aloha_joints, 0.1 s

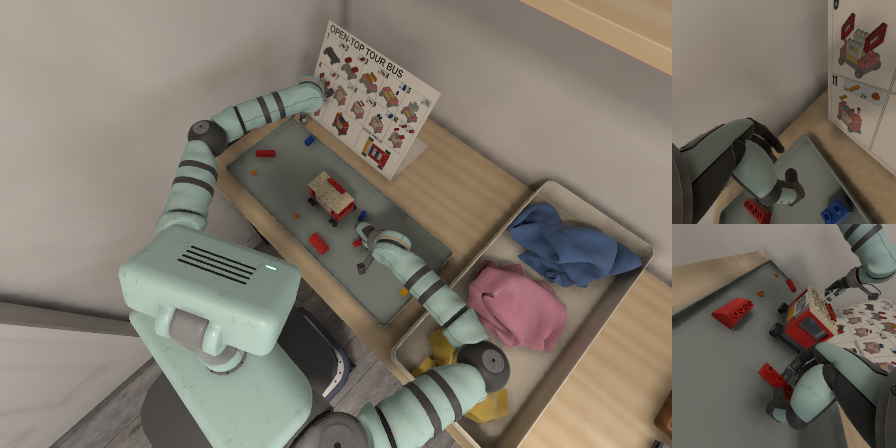R joints 87 41 -76 105 84 -54 30, 475 52 26, 1 2 -100, 31 95 3, 5, tips 15 26 90, 15 50 91, 5 38 53. L joints 80 68 -62 69 98 -126 154, 610 486 83, 0 0 -100, 7 -100 0, 15, tips 14 -20 91, 14 -59 92, 5 -36 62. Torso joints 154. Base. Camera 227 -146 897, 24 31 -92, 72 -69 -4
[1.394, 1.185, -1.089, 1.201, 1.717, -2.194, 2.687, 0.18, 0.014, -0.020, 0.091, 0.014, -0.059, 0.092, 0.005, -0.036, 0.062, 1.519, 0.711, -1.334, 1.840, 1.460, -0.939, 0.515, 0.07, 0.015, 0.026, 0.090, 0.015, 0.050, 0.091, 0.005, 0.038, 0.053, 0.154, 0.000, 0.000, 0.000]

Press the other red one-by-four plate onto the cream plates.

[1.394, 1.184, -1.089, 1.199, 1.716, -2.193, 2.685, 0.18, 0.014, -0.020, 0.091, 0.014, -0.058, 0.091, 0.005, -0.036, 0.062, 1.577, 0.708, -1.326, 1.895, 1.382, -1.033, 0.813, 0.00, 0.015, 0.032, 0.087, 0.016, 0.043, 0.088, 0.005, 0.038, 0.053, 0.154, 0.000, 0.000, 0.000]
